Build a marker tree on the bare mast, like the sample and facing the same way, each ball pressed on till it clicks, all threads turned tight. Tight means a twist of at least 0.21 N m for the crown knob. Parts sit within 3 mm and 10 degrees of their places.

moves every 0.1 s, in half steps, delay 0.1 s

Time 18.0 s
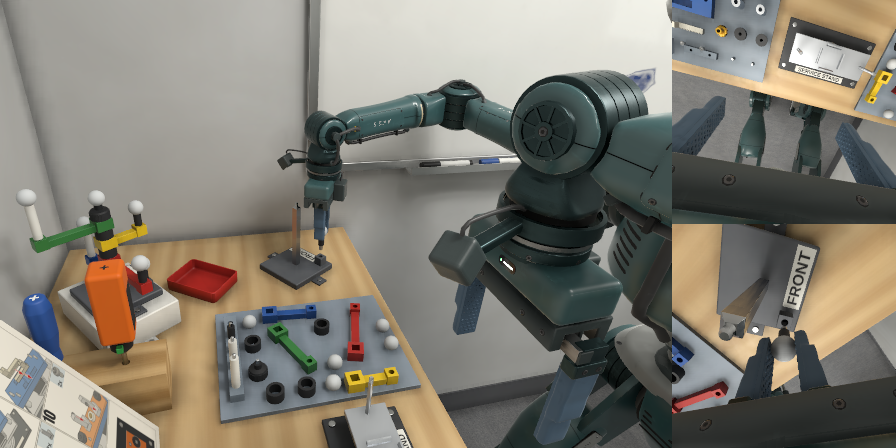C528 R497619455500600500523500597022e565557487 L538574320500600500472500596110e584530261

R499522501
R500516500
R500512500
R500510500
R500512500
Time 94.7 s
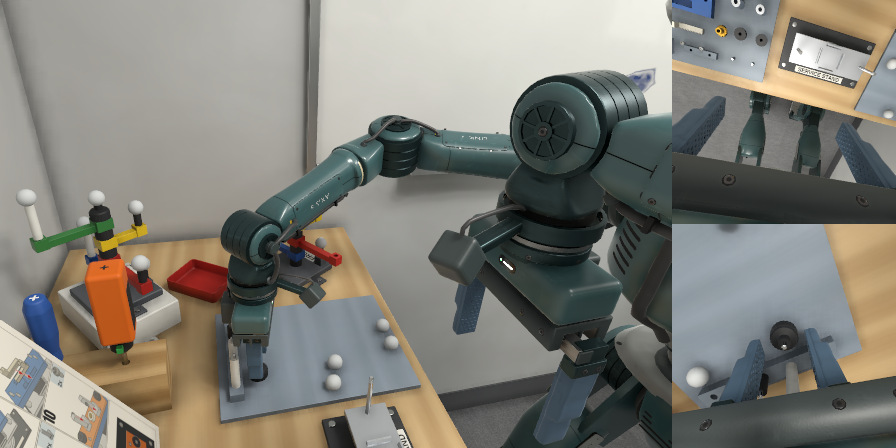C528 R476635378501600500503500400041e526563431 L538574320500600500472500596110e584530261

R499518501
R500508500
hold
R501500499
hold
R500500500501500501460
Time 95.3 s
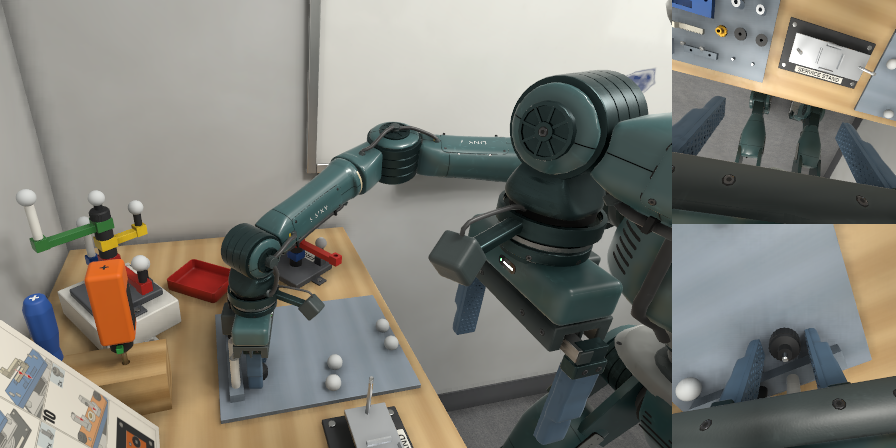C528 R476637378500600500503500400041e526564431 L538574320500600500472500596110e584530261

hold
hold
hold
R500498500
R500490500
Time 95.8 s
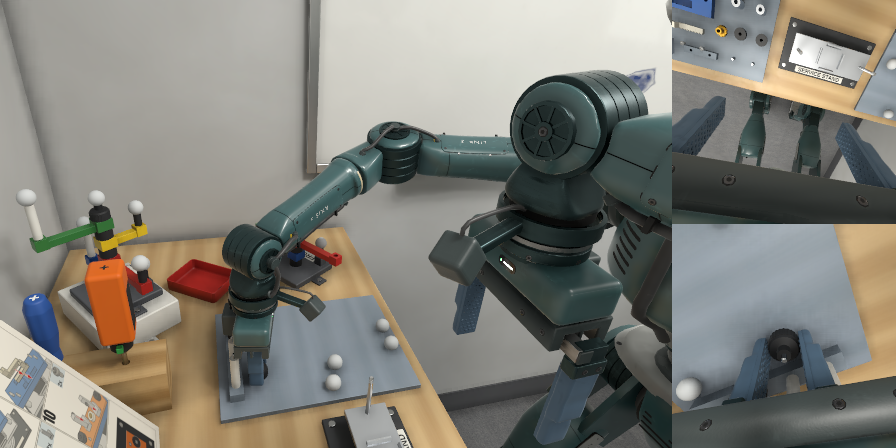C528 R476637378500600501503501400029e526564431 L538574320500600500472500596110e584530261

R500478506
R501464521
R504452541499502499500e508468540
R506444564499506499500
R507440582500508500500
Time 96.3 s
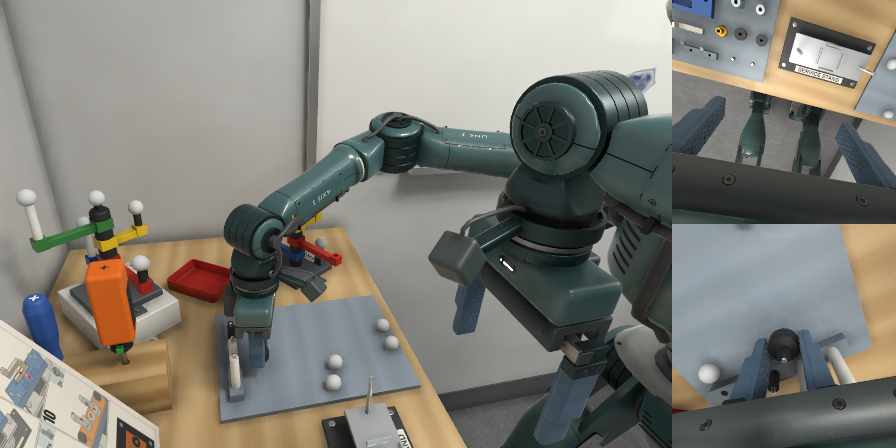C528 R476628384500600500502500400029e528558439 L538574320500600500472500596110e584531261

R507442591500508500500
R507444593501510499500
R508446595500512497500
R508448595499512499500
R508450598500512500500
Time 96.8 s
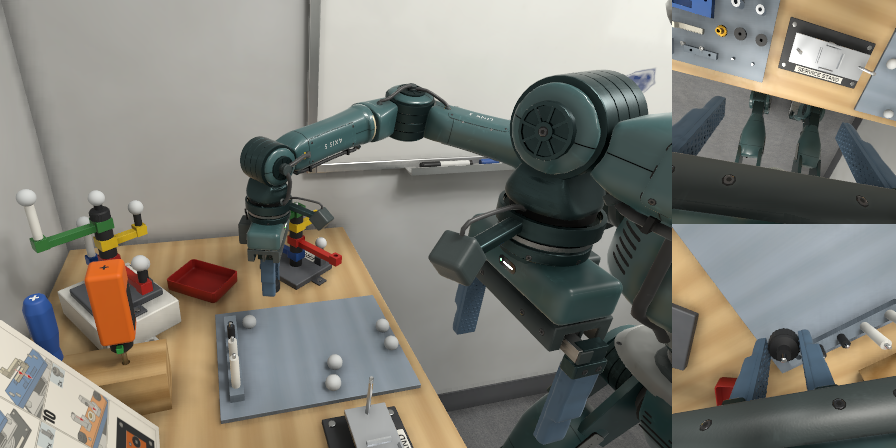C528 R478613409500600500492500400029e537552459 L538574320500600500472500596110e584531261

R507452599501512499500
R507454599501512499500
R508458598501510499500e540488544
R508462595500508500500
R506466589500508500500
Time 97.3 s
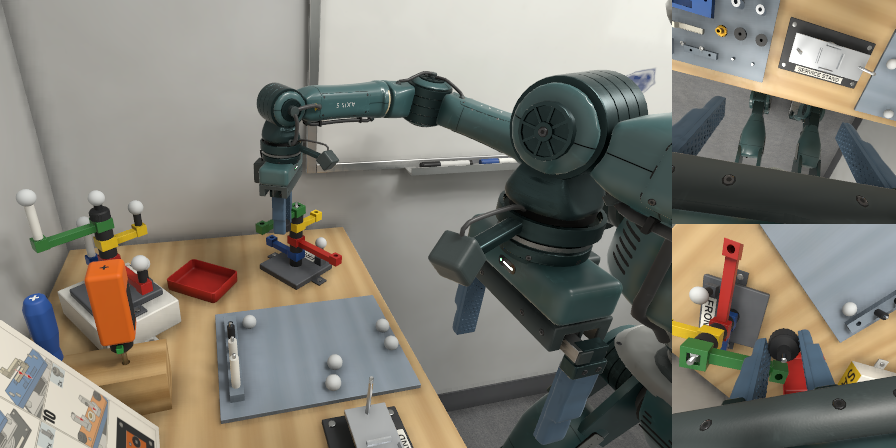C528 R480600436500600500482500402029e548550472 L538574320500600500472500596110e584530261

R504476576500506500500
R505484562501504499500
R505494545
R502500528500502500500
R500502514
